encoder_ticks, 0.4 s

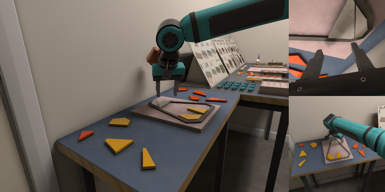R joints -38 10 92 -21 73 80, 674 385 51, 29 -22 -93, 58 81 -1, 56. Camera 229 828 229, 77 -57 -29, -61 -79 -4
1612,2164,3097,1803,2876,2954,56

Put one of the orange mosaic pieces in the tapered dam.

1728,2077,3199,1859,2766,2654,56
